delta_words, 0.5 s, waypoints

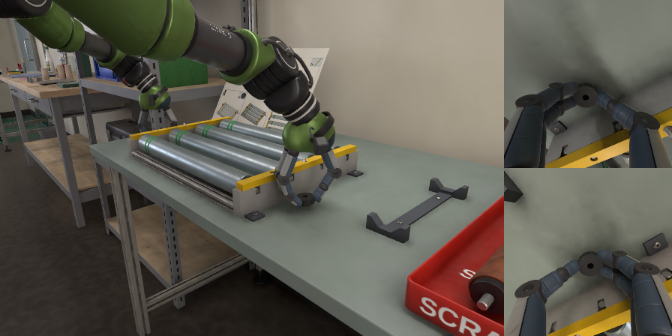R 92 266 586, 0 100 0, -98 0 -19, 23, tips 0 -19 143, 12 21 146, -12 22 146. L -285 265 1031, 0 100 0, 100 0 1, 23, tips 0 19 144, 12 -21 146, -12 -21 146. Base. Camera 1111, -1 34 94, 100 3 0

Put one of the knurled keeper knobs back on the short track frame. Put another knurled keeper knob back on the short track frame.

R right 3 up 82 away 39 ccw 18 close 15t500527487i500474489m500474489 L right 37 up 80 near 3 ccw 25 close 15t500478490i500520493m500521492 B500500500
